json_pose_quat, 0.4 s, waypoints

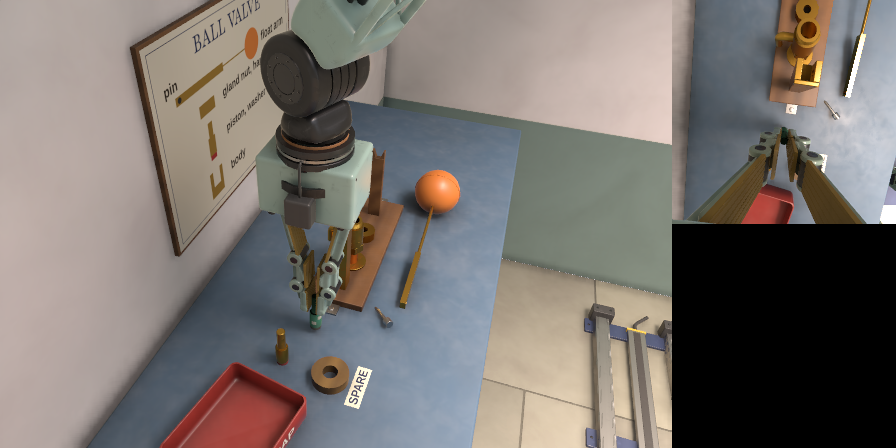R 790 -338 75, 0 0 -100, -100 0 0, 10. Camera 596 175 645, 24 -74 -63, -95 -32 2
{"arm": {"position": [0.790, -0.338, 0.075], "rotation": [0.000, -0.708, 0.706, -0.001], "gripper": 0.010}}

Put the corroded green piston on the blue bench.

{"arm": {"position": [0.790, -0.338, 0.068], "rotation": [-0.002, -0.709, 0.706, 0.002], "gripper": 0.025}}
